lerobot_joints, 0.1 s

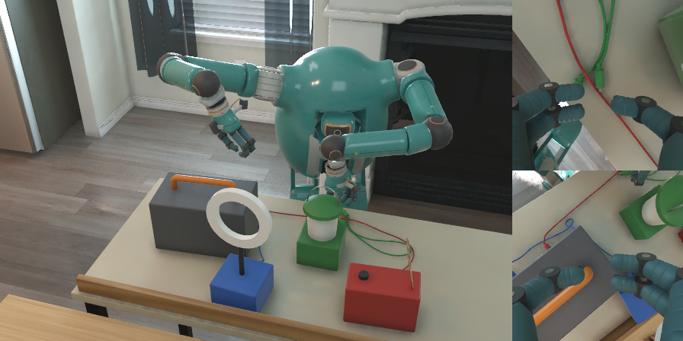R joints 131 99 -93 98 131 -95 -9, 422 -328 1123, -5 34 -94, 78 60 18, 24, tips 0 -21 130, 12 20 131, -12 20 130. L joints 105 25 -75 93 94 -98 -146, 397 -34 892, -11 16 -98, 56 -81 -20, 24, tips 0 21 129, 12 -20 131, -12 -20 131. Torso joints 436. Base. Camera 1848 -340 2019, -83 3 -56, 6 100 -3
{"right_j1.pos": 131.3, "right_j2.pos": 98.5, "right_j3.pos": -92.8, "right_j4.pos": 98.3, "right_j5.pos": 131.0, "right_j6.pos": -94.9, "right_j7.pos": -8.8, "right_grip.pos": 19, "right_thumb_x.pos": 0.0, "right_thumb_y.pos": -21.1, "right_thumb_z.pos": 129.7, "right_index_x.pos": 11.5, "right_index_y.pos": 19.8, "right_index_z.pos": 130.7, "right_middle_x.pos": -11.5, "right_middle_y.pos": 20.1, "right_middle_z.pos": 130.2, "left_j1.pos": 104.8, "left_j2.pos": 25.3, "left_j3.pos": -75.0, "left_j4.pos": 92.5, "left_j5.pos": 93.7, "left_j6.pos": -97.7, "left_j7.pos": -145.8, "left_grip.pos": 19, "left_thumb_x.pos": 0.0, "left_thumb_y.pos": 21.3, "left_thumb_z.pos": 129.4, "left_index_x.pos": 11.5, "left_index_y.pos": -20.3, "left_index_z.pos": 130.7, "left_middle_x.pos": -11.5, "left_middle_y.pos": -20.0, "left_middle_z.pos": 130.9, "t1.pos": 436.4, "forward.pos": 0.0, "left.pos": 0.0, "turn_left.pos": 0.0}

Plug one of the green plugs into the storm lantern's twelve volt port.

{"right_j1.pos": 131.2, "right_j2.pos": 98.5, "right_j3.pos": -92.8, "right_j4.pos": 98.3, "right_j5.pos": 131.1, "right_j6.pos": -94.9, "right_j7.pos": -8.8, "right_grip.pos": 19, "right_thumb_x.pos": 0.0, "right_thumb_y.pos": -21.0, "right_thumb_z.pos": 129.6, "right_index_x.pos": 11.5, "right_index_y.pos": 20.6, "right_index_z.pos": 131.5, "right_middle_x.pos": -11.5, "right_middle_y.pos": 19.5, "right_middle_z.pos": 129.9, "left_j1.pos": 104.6, "left_j2.pos": 24.9, "left_j3.pos": -75.2, "left_j4.pos": 91.7, "left_j5.pos": 93.7, "left_j6.pos": -97.9, "left_j7.pos": -147.0, "left_grip.pos": 20, "left_thumb_x.pos": 0.0, "left_thumb_y.pos": 21.7, "left_thumb_z.pos": 130.2, "left_index_x.pos": 11.5, "left_index_y.pos": -20.2, "left_index_z.pos": 130.8, "left_middle_x.pos": -11.5, "left_middle_y.pos": -20.5, "left_middle_z.pos": 131.2, "t1.pos": 436.5, "forward.pos": 0.0, "left.pos": 0.0, "turn_left.pos": 0.0}
